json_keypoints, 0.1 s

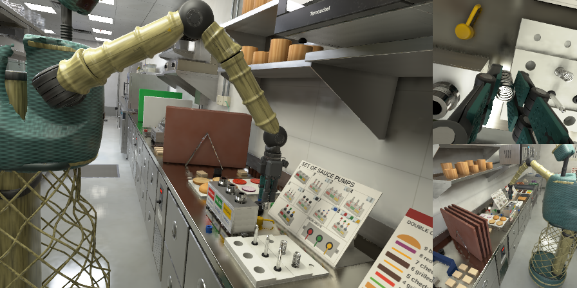R 815 -427 171, 1 0 -100, -3 -100 0, 19. Base. Camera 294 -1322 544, 31 93 -19, 95 -29 11
{"arm": {"points": [814.0, -428.0, 290.7, 815.7, -408.1, 170.8, 814.4, -446.8, 170.6]}, "base": [0.0, 0.0, 0.000]}

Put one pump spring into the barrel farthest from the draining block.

{"arm": {"points": [807.1, -382.8, 318.3, 807.9, -367.1, 198.4, 807.0, -396.6, 198.1]}, "base": [-0.1, 0.0, 0.000]}
